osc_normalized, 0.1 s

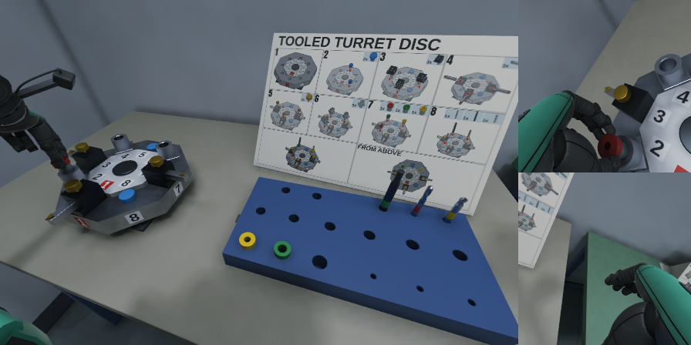R 373 -400 306, 0 1 -100, 90 -43 0, 96, tips 15 -12 123, 21 106 124, 4 106 125, -13 107 122, -28 104 102. L 395 583 115, -1 1 -100, -51 -86 0, 23, tips 15 -26 125, 25 -63 125, 6 -65 125, -10 -42 56, -22 -42 51. Base. Head 17 32. Camera 152 27 387, 72 25 -64, 29 -96 -4

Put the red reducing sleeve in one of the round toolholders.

[0.000, 0.000, 0.000, 0.000, 0.000, 0.000, -1.00, 0.000, 0.000, 0.000, 0.000, 0.000, 0.000, 0.000, 0.000, 0.000, 0.000, 0.000, 0.000, 0.000, 0.000, 0.000, 0.001, -0.005, -0.014, 0.000, 0.000, 0.000, 0.82, 0.000, 0.000, 0.000, 0.000, 0.000, 0.000, 0.000, 0.000, 0.000, 0.000, 0.000, 0.000, 0.000, 0.000, 0.000, 0.000, 0.000, 0.000, 0.000, 0.000]
